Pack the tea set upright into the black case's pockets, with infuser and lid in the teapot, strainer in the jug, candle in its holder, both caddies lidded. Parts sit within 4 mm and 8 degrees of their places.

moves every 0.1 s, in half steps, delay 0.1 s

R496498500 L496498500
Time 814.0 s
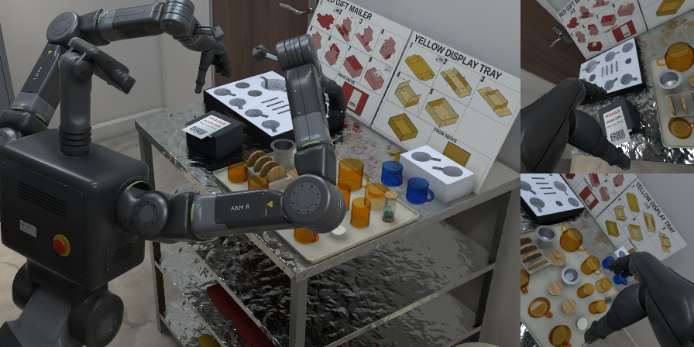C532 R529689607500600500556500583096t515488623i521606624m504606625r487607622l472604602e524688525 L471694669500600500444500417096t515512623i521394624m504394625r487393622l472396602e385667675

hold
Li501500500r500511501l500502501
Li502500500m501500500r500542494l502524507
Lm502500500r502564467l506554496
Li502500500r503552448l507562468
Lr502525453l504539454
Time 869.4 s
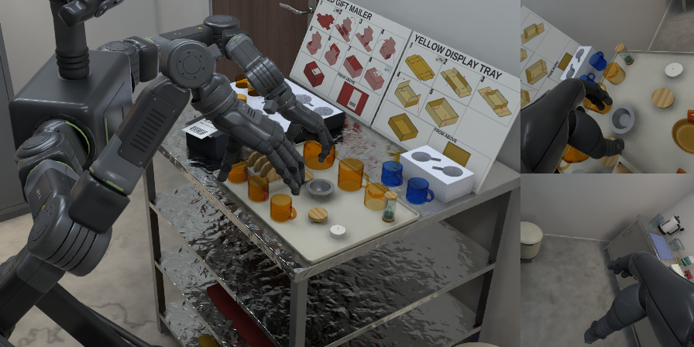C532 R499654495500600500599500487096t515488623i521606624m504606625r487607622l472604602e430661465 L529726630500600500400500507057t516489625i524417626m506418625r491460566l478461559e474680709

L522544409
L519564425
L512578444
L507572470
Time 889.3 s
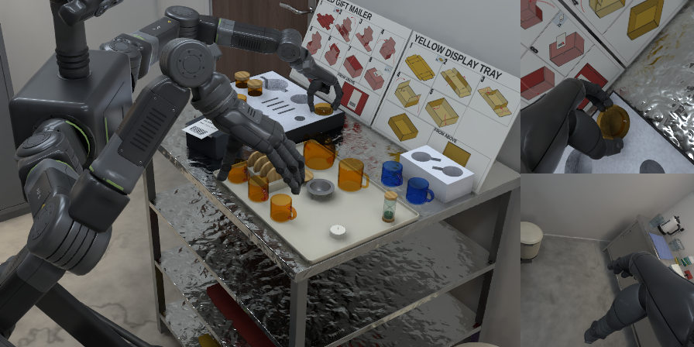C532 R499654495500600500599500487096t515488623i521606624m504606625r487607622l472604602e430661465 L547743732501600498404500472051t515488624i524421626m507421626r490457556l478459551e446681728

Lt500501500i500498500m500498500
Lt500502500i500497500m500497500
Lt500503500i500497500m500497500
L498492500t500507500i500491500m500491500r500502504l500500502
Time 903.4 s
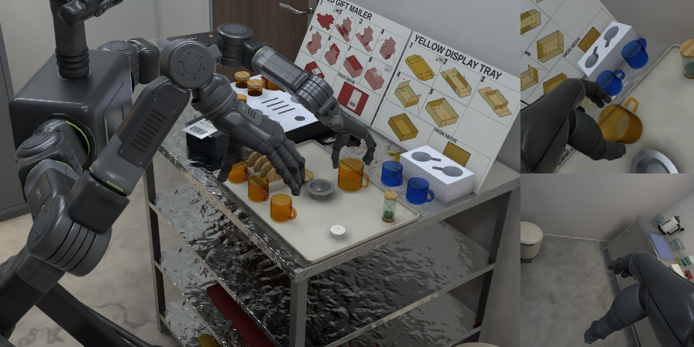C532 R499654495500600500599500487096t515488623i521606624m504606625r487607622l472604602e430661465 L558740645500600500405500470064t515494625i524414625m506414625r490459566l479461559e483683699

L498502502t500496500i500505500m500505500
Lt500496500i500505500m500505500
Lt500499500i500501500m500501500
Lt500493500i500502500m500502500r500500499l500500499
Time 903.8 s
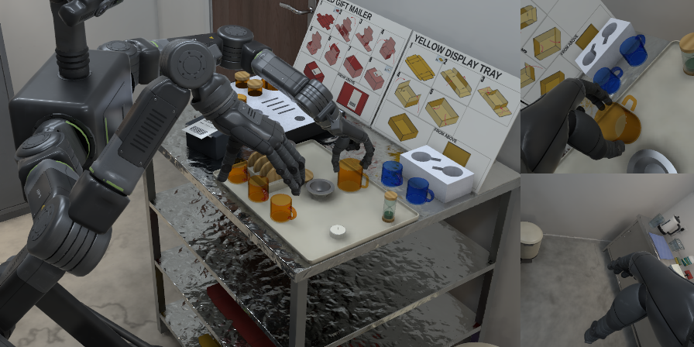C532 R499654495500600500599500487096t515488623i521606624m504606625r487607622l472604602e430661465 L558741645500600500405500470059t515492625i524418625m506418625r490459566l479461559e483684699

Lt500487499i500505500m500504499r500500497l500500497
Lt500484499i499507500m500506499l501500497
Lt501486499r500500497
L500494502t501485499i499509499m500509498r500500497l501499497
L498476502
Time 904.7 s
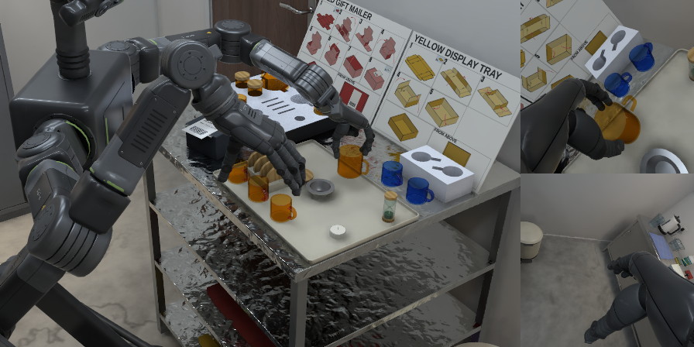C532 R499654494500600500599500487096t515488623i521606624m504606625r487607622l472604602e430661465 L557730649500600500405500470057t515491625i524419625m506419625r490460559l479460553e481680701

L476440591500506500500e445476562
L474460603500506500500e435488565
L475474609498506500500r500499499l500499499
L473488611500506502500
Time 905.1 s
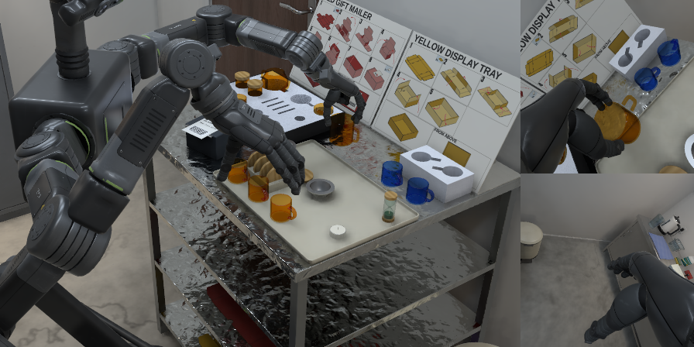C532 R499654495500600500599500487096t515488623i521606624m504606625r487607622l472604602e430661465 L551718671500600500403500475057t515491625i524419625m506419625r490459557l479460552e466675716

L473492611500506500500
L473496611500506500500r500499499l500499499
L473498611500506500500
L473498611500506500500
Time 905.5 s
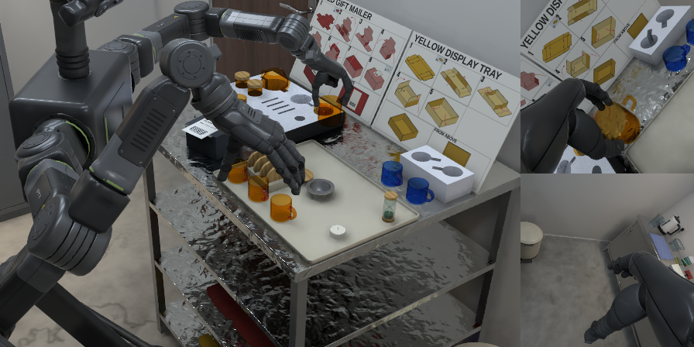C532 R499654495500600500599500487096t515488623i521606624m504606625r487607622l472604602e430661465 L546717695500600500402500479057t515491625i524419625m506419625r490458556l478458551e451676726

L473498609500508500500
L473496611500506500500
L473498611500506500500
L473498609500506500500
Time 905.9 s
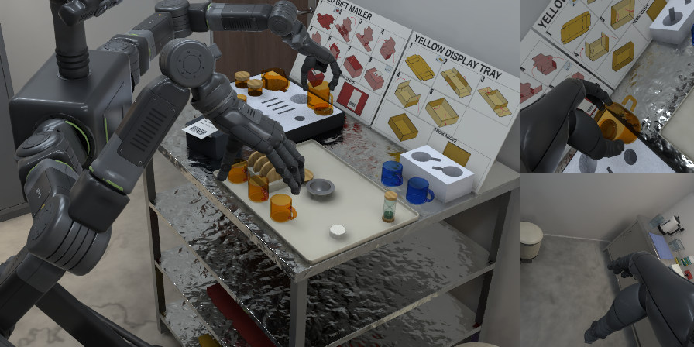C532 R499654495500600500599500487096t515488623i521606624m504606625r487607622l472604602e430661465 L540718718500600500401500484057t515491625i524419625m506419625r490458556l478458550e439676730

L473498611500506500500
L473498609500506500500
L476504607502506500500
L478520593502506498500
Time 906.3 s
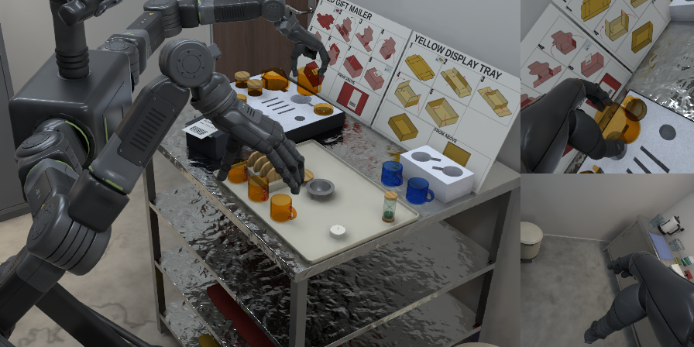C532 R499654495500600500599500487096t515488623i521606624m504606625r487607622l472604602e430661465 L534718739500600499401499488057t515491625i524419625m506419625r490458556l478458550e434676732

L483538573
L488550544500502500500t502484499r499499500
L496548512
L500530498
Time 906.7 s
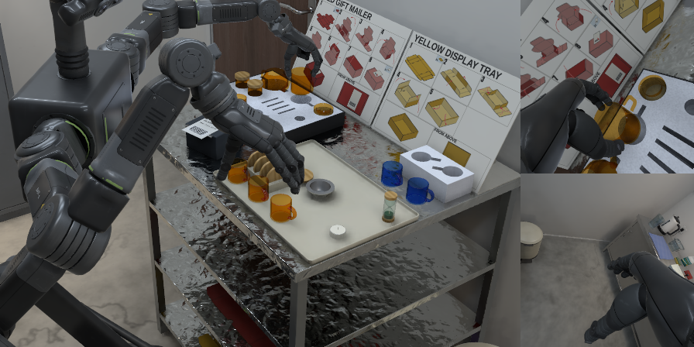C532 R499654495500600499599500487096t515488623i521606624m504606625r487607622l472604602e430661465 L531727752500600499400500491057t515491625i524419625m506419625r490457556l478458550e432676732

L500508496502500500500
hold
hold
hold
hold
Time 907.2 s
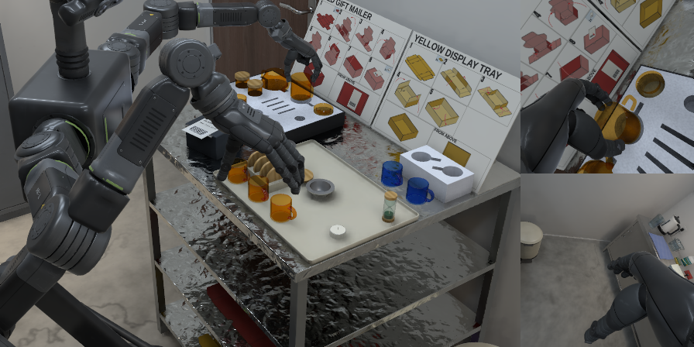C532 R499654495500600499599500487096t515488623i521606624m504606625r487607622l472604602e430661465 L531729752500600500400500491057t516491625i524419625m506419625r490457556l478458550e432677732

hold
L502496496
hold
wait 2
L500506498498502500500
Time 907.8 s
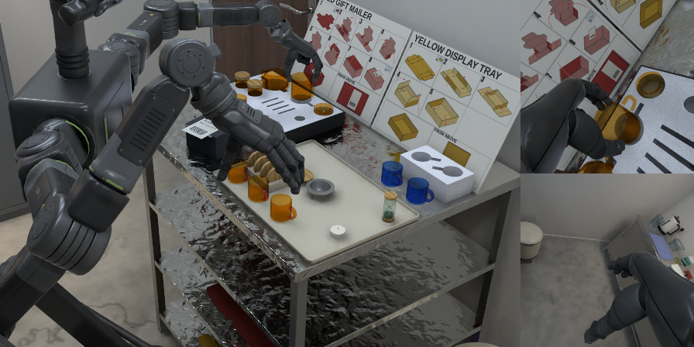C532 R499654495500600499599500487096t515488623i521606624m504606625r487607622l472604602e430661465 L532729752500600500400500491057t516491625i524419625m506419625r490457556l478458550e432677732

L502514498498504502500
L500520500
L500522498
L500524498
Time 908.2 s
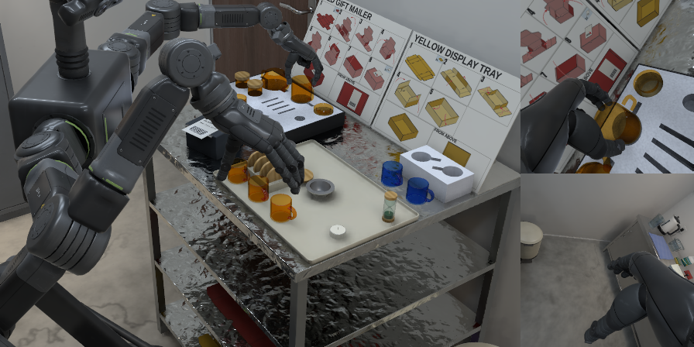C532 R499654495500600499599500487096t515488623i521606624m504606625r487607622l472604602e430661465 L532733752499600499400499493057t516491625i524419625m506419625r490457556l478458550e434677732

L500524498t500484498
L498524498
L498520498
L500510498
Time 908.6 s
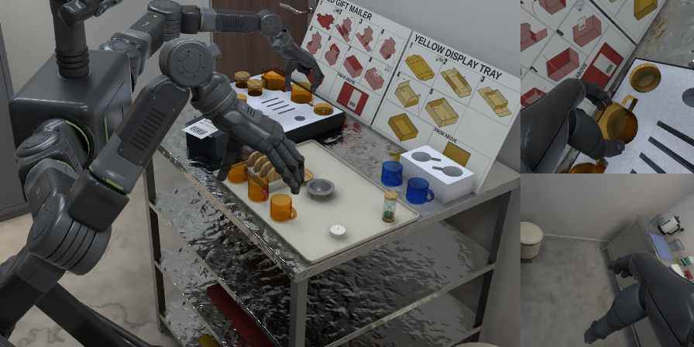C532 R499654495500600499599500487096t515488623i521606624m504606625r487607622l472604602e430661465 L532738752499600499400499493057t516490624i524419625m506419625r490457556l478458550e434678731

L500502498
hold
hold
Lt500488499i499506499m500505499
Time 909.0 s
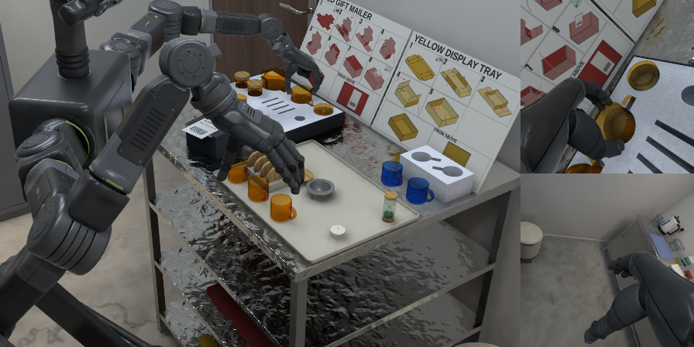C532 R499654495500600500599500487096t515488623i521606624m504606625r487607622l472604602e430661465 L532740752499600499400499493057t515491624i524419625m506419625r490457556l478458550e435678731

L500498498t500496500i500502500m500502500
Lt500501500i500499500m500499500
Lt500501500i500499500
Lt500501500i500498500m500498500
Lt500502500i500497500m500497500
L500494500t500505500i500494500m500494500r500501501l500501501
L500486498t500508500i500492500m500491500r500500503l501503503
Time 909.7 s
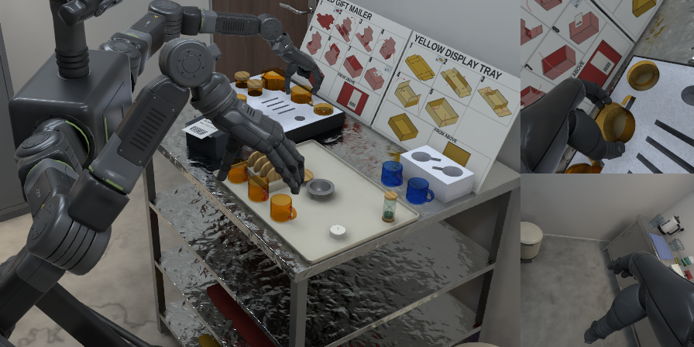C532 R499654495500600499599500487096t515488623i521606624m504606625r487607622l472604602e430661465 L532740752499600499400499493065t515494624i524414625m506415625r490457556l478458551e435678731

L498472492t500505500i500493500r500501504l500501504
L495464482t500502500r501503505l500501503
L488466451500504498500r500502506l501500506
L481472419
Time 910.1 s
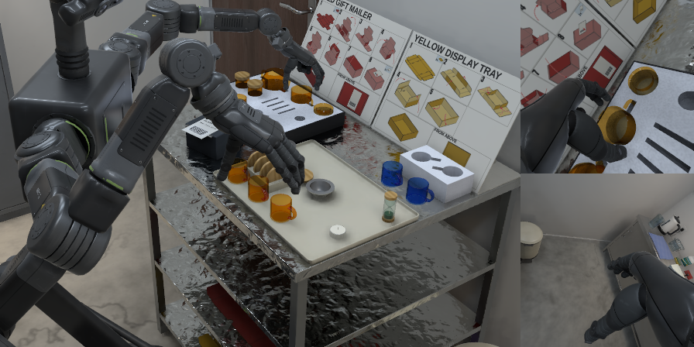C532 R499654495500600499599500487096t515488623i521606624m504606625r487607622l472604602e430661465 L531735749499600499400499493076t515499624i524408625m506408625r490459561l478460554e433677732

L476480401500506498500r500499503
L476488395500506498500r500500502
L478494395500506498500
L478496395500506498500
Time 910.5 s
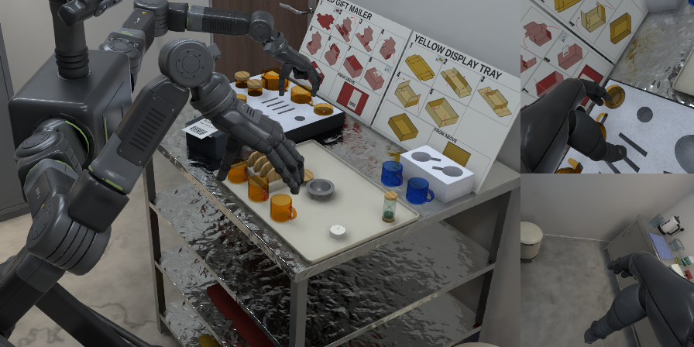C532 R499654495500600500599500487096t515488623i521606624m504606625r487607622l472604602e430661465 L527731726502600500400502497076t515499624i524408625m506408625r490460566l479461559e424675733

L476498397498504498500
L476498397498504498500
L478498397500506498500
L478500397500506498500
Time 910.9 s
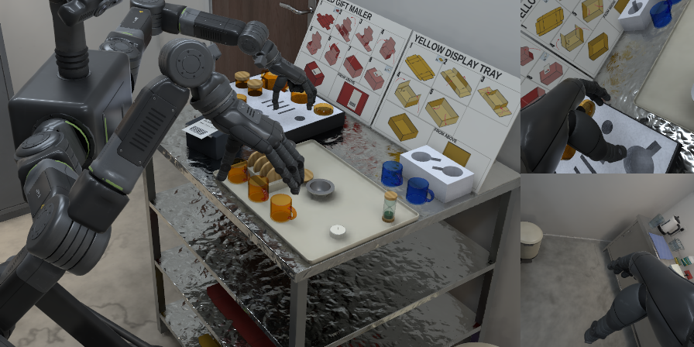C532 R499654495500600500599500487096t515488623i521606624m504606625r487607622l472604602e430661465 L523731707503600500400503500076t515499624i524408625m506408625r490460566l479461559e423674733

L478502397500506498500
L476504397500506498500
L476508399498506498500
L480514405498506498500
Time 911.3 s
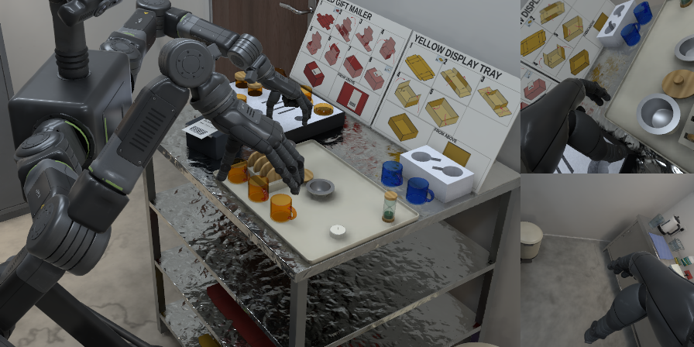C532 R499654495500600500599500487096t515488623i521606624m504606625r487607622l472604602e430661465 L518732685505600500400505505076t515499624i524408625m506408625r490460566l479461559e427675733

L485520427
L490522454500502500500
L495514478
hold
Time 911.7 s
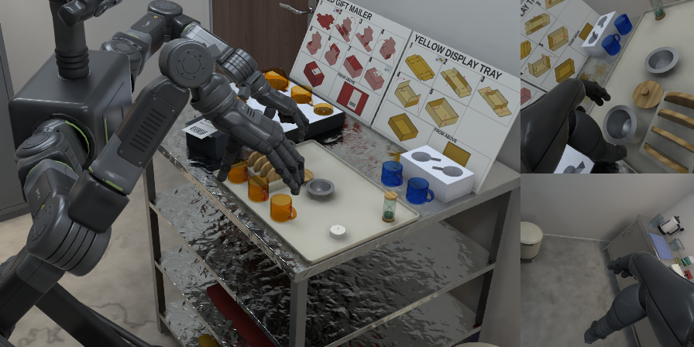C532 R499654495500600500599500487096t515488623i521606624m504606625r487607622l472604602e430661465 L516736671506600499400506507076t515499624i524408625m506408625r490460566l479461559e434678731

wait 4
L500500502
hold
L500500502
hold
L500500500
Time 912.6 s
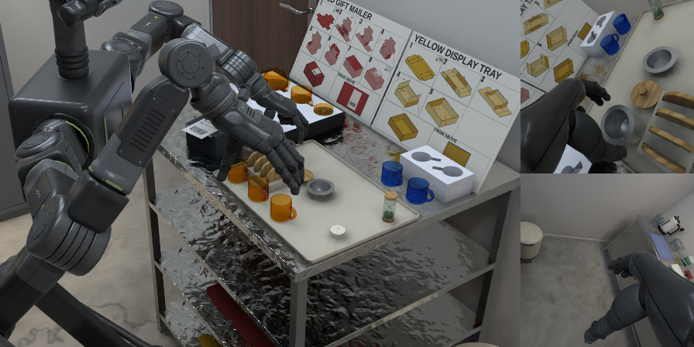C532 R499654495500600500599500487096t515488623i521606624m504606625r487607622l472604602e430661465 L515736671506600499400506507076t515499624i524408625m506408625r490460566l479461559e435679731

hold
L500508498
L500514498
L500518498
L500518498
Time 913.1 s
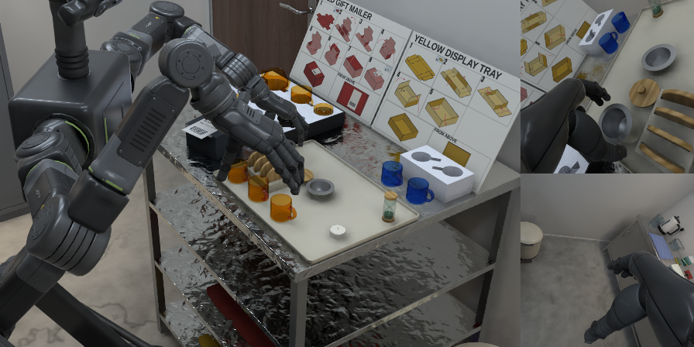C532 R499654495500600500599500487096t515488623i521606624m504606625r487607622l472604602e430661465 L515739671506600499400506507076t515499624i524408625m506408625r490460566l479461559e435679731

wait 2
L500500500
hold
Lt500497500i500503500m500503500
L500498500t500494500i500505500m500505500
Li500505500m500505500
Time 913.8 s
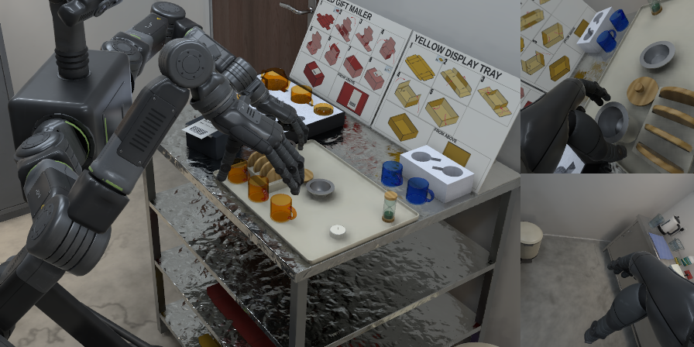C532 R499654495500600500599500487096t515488623i521606624m504606625r487607622l472604602e430661465 L515741671506600499400506507076t515499624i524408625m506408625r490460566l479461559e436679731

Lt500495500i500505500m500505500
Lt500495500i500505500m500505500
Lt500495500i500505500m500505500
Lt499500500i500505500m500501500
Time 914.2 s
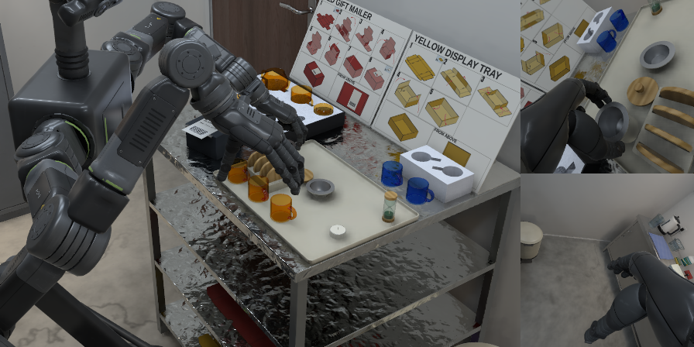C532 R499654495500600500599500487096t515488623i521606624m504606625r487607622l472604602e430661465 L516741671506600499400506507062t515492624i524415625m506415625r490460566l479461559e436679731

Lt500496500i500501500m500501500r500500499
L500496500r500500498l500500499
L500478502t501494500r500500497l500500498
L500456504i499502500m500502500
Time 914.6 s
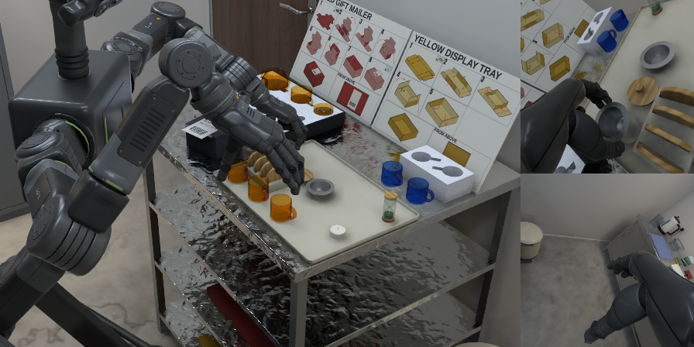C532 R499654495500600500599500487096t515488623i521606624m504606625r487607622l472604602e430661465 L516740671506600499400506507062t515492624i524415625m506415625r490460565l479461559e436679731

L499432516
L501414534500496500500t500496500r500499498l500500498
L500416558500494500500
L497432576500492500500
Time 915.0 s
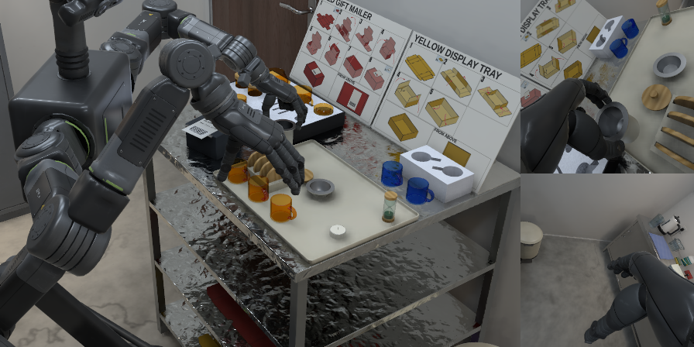C532 R499654495500600500599500487096t515488623i521606624m504606625r487607622l472604602e430661465 L515725676506600499400506505061t515492624i523415625m506415626r490459562l479460556e431677732

L498450590500492500500e444492508
L500464598500492500500e448498506
L500480604500490502500
L500488606500490500500
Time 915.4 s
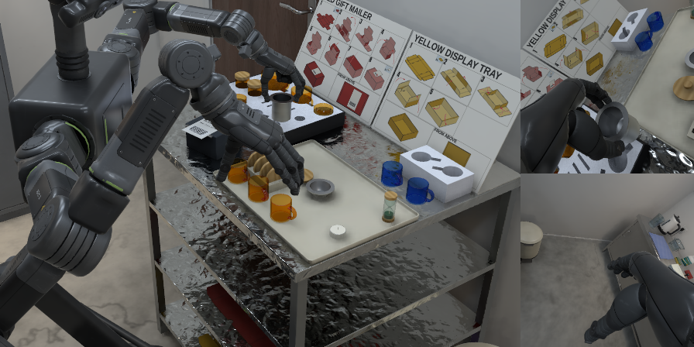C532 R499654495500600500599500487096t515488623i521606624m504606625r487607622l472604602e430661465 L515715698506600500400506498061t515492624i523415625m506415626r490459561l478460555e417674734

L498498606502490500500
L498496604502490500500
L498498606500488500500
L500498606500488500500e484504499
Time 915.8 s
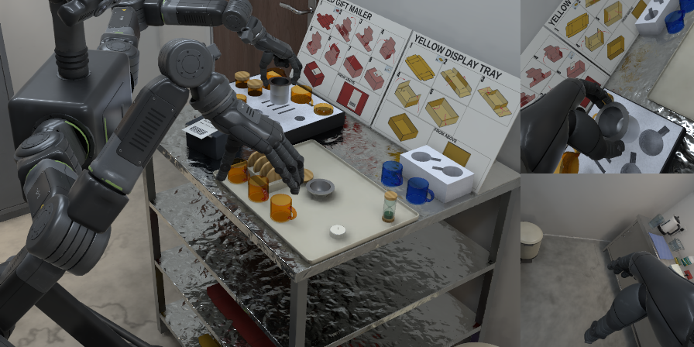C532 R499654495500600500599500487096t515488623i521606624m504606625r487607622l472604602e430661465 L514715721506600500401506491061t515492624i523415625m506415626r490459561l478460555e410672733

L500498604502490500500
L500498604502490500500
L498500604500490500500
L500498604500490500500
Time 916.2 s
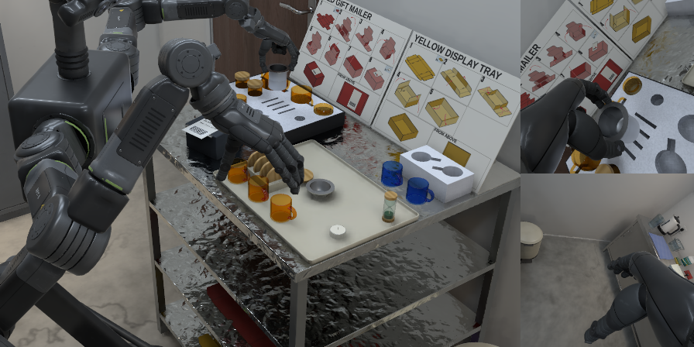C532 R499654495500600500599500487096t515488623i521606624m504606625r487607622l472604602e430661465 L513715741506600501401506484061t515492624i523415625m506415626r490459561l478460555e409673733

L500498602502490500500
L500500600502490498500
L500504596502490498500
L498506590502490500500
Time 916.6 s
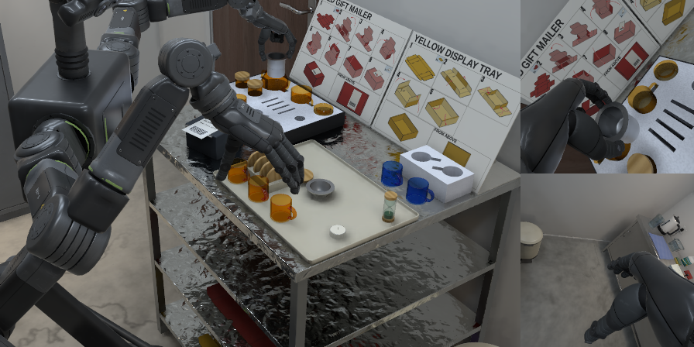C532 R499654495500600500599500487096t515488623i521606624m504606625r487607622l472604602e430661465 L512716766506600501403506476061t515492624i523415625m506415626r490459561l478460555e413673734

L499508570502492500500
L500510550
L501508524500498500500
hold
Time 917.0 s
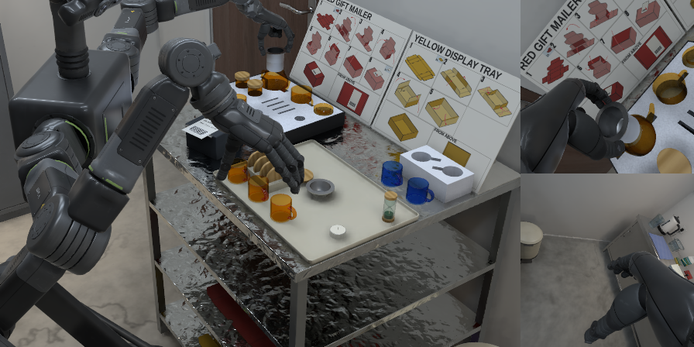C532 R499654495500600499599500487096t515488623i521606624m504606625r487607622l472604602e430661465 L512718777506600502404506473061t515492624i523415625m506415626r490459561l478460555e418674734

hold
hold
hold
hold
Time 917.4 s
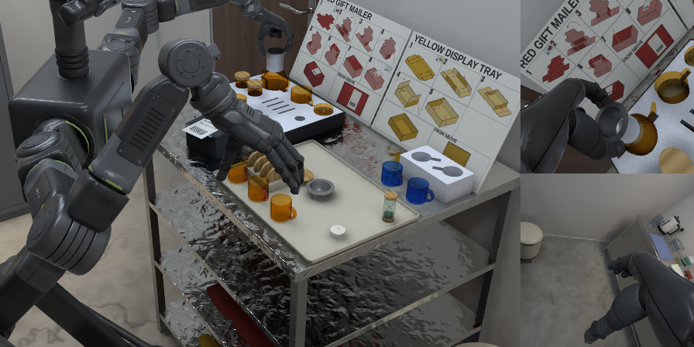C532 R499654495500600500599500487096t515488623i521606624m504606625r487607622l472604602e430661465 L512718777506600501404506473061t515492624i523415625m506415626r490459561l478460555e418674734

L500496496
hold
L500496496
hold
hold
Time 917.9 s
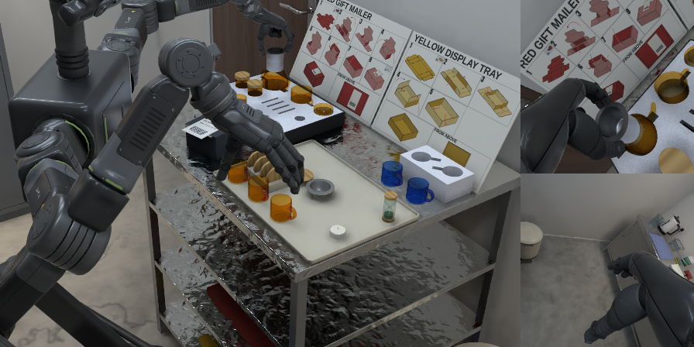C532 R499654495500600499599500487096t515488623i521606624m504606625r487607622l472604602e430661465 L512718777506600501404506473061t515492624i523415625m506415626r490459561l478460555e418674734

L500508496504500498500
L500518496506500498500
L500526496504500498500
L500530498
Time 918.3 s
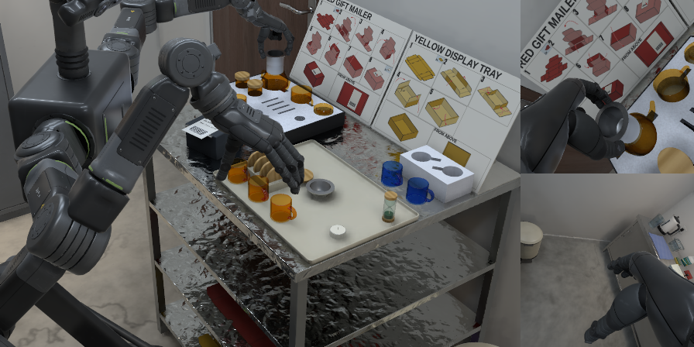C532 R499654495500600499599500487096t515488623i521606624m504606625r487607622l472604602e430661465 L512722777507600504404508473061t515492624i523415625m506415626r490459561l478460555e417674734

L500532498
L500532498
L500532496
L500530496
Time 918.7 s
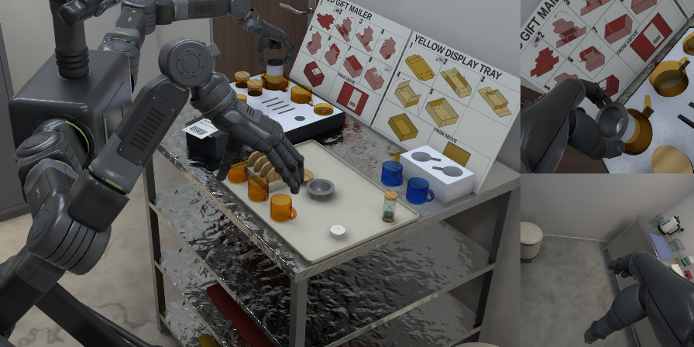C532 R499654495500600499599500487096t515488623i521606624m504606625r487607622l472604602e430661465 L512729777507600504404508473061t515492624i523415625m506415626r490459561l478460555e417674734

L500530498
L500526498
L500516498
hold
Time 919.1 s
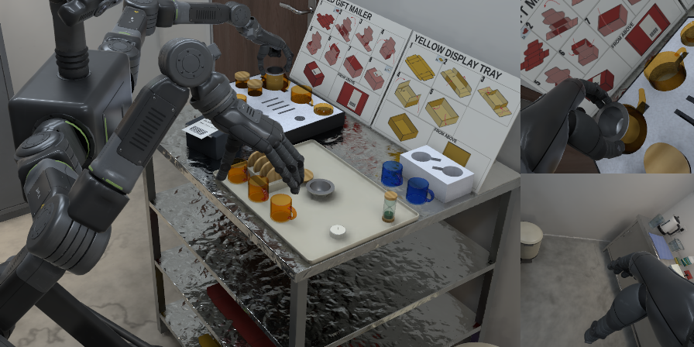C532 R499654495500600499599500487096t515488623i521606624m504606625r487607622l472604602e430661465 L512735777507600504404508473061t515492624i523415625m506415626r490459561l478460555e418674734

hold
hold
L502498498t500498500i500501500m500501500
L502500498t499500500i500501500m500501500
Lt500501500i500499500m500499500
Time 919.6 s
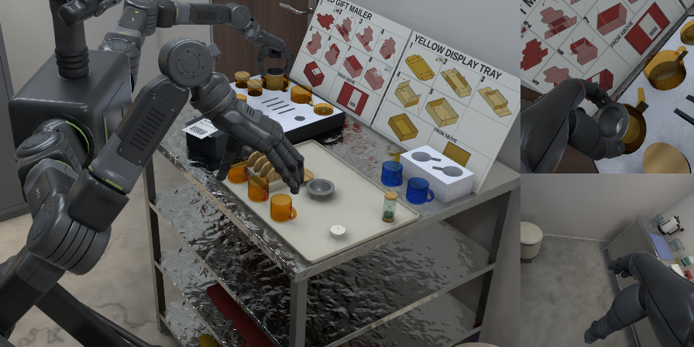C532 R499654495500600499599500487096t515488623i521606624m504606625r487607622l472604602e430661465 L512735777507600504404508473062t515492624i524415625m506415626r490459561l478460555e418674734

Lt500502500i500498500m500498500
Lt500502500i500497500m500497500
Lt500503500i500496500m500496500
L500492498t500508500i500492500m500492500r500500502l500500502
L500486496t500507500
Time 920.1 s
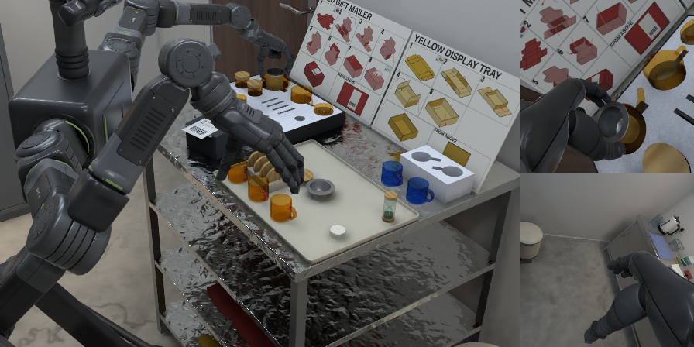C532 R499654495500600499599500487096t515488623i521606624m504606625r487607622l472604602e430661465 L512735777507600504404508473071t515496624i524410625m506410626r490459562l478461556e418674734

L503474484i500496500
L505468466t500501500r500500502l500500502e484502501
L511470434500502500500
L514478406500504500500r500500502
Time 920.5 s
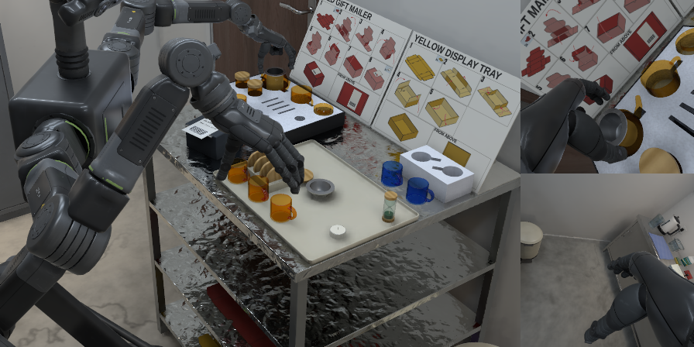C532 R499654495500600499599500487096t515488623i521606624m504606625r487607622l472604602e430661465 L513730770507600504404508473080t515501624i524406625m506405626r490459564l478461558e415674734

L519486391500504500500r500501501l501500501
L519492389498504500500r500501501
L521496385498504502500
L519496387498504502500
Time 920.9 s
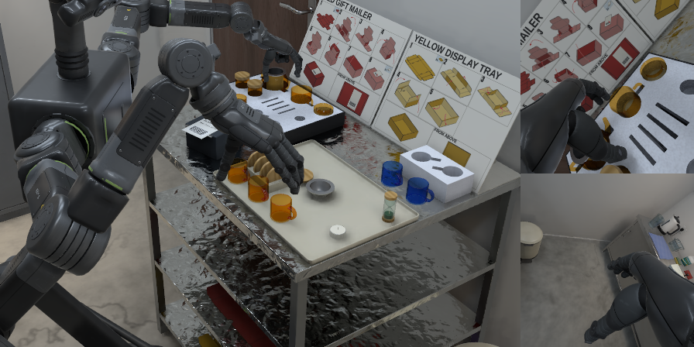C532 R499654495500600500599500487096t515488623i521606624m504606625r487607622l472604602e430661465 L517728750508600504403508476080t515501624i524406625m506405626r490460566l479461559e413673733

L521498387498504500500
L519500387498504500500
L519498387500504502500
L519498387500504502500
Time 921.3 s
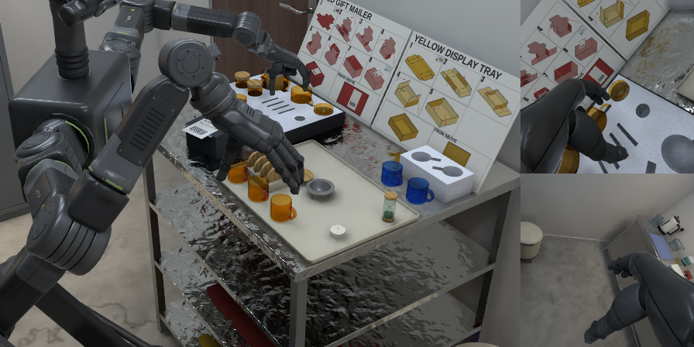C532 R499654495500600499599500487096t515488623i521606624m504606625r487607622l472604602e430661465 L522728723507600503403507479080t515501624i524406625m506405626r490460566l479461559e418673734

L521498389498504500500
L521498389498506500500
L519500389
L519500387500504502500
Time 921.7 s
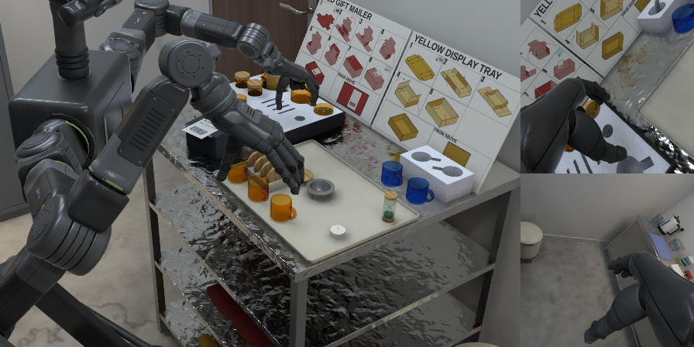C532 R499654495500600499599500487096t515488623i521606624m504606625r487607622l472604602e430661465 L526728700507600502402507482080t515501624i524406625m506405626r490460566l479461559e430676732

L519500389500504500500e577512483
L519498389500504500500
L519496389498504500500
L517502389498506502500
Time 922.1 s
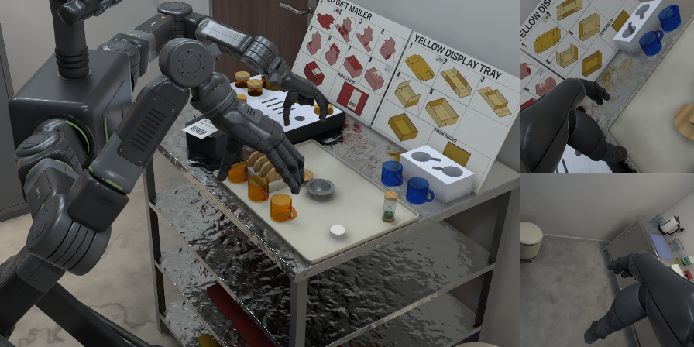C532 R499654495500600500599500487096t515488623i521606624m504606625r487607622l472604602e430661465 L531728676507600502401507484080t515501624i524406625m506405626r490460566l479461559e447679727

L517504391
L519506391500504500500
L519516391500504500500e585512441
L516528397500504500500
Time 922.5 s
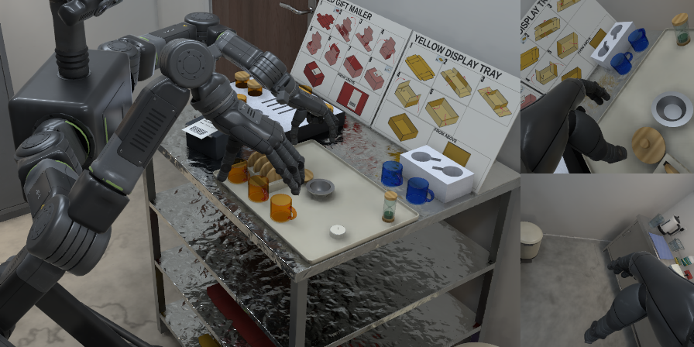C532 R499654495500600500599500487096t515488623i521606624m504606625r487607622l472604602e430661465 L535730653506600501401506487080t515501624i524406625m506405626r490460566l479461559e465683717

L514548406500504500500
L511564424
L506566452
L501552480
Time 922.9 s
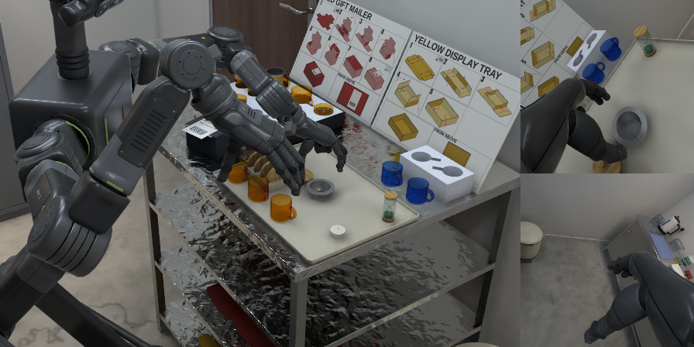C532 R499654494500600500599500487096t515488623i521606624m504606625r487607622l472604602e430661465 L538742636506600501401506489080t515501624i524406625m506405626r490460566l479461559e476689705

L498530496
L498508502498502500500
L498498502
hold
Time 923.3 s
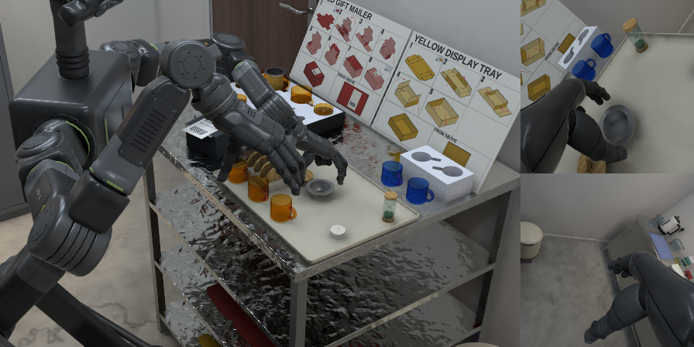C532 R499654495500600500599500487096t515488623i521606624m504606625r487607622l472604602e430661465 L538746636506600501401506490080t515501624i524406625m506405626r490460566l479461559e476691705

hold
hold
L498498504
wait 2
L498498502
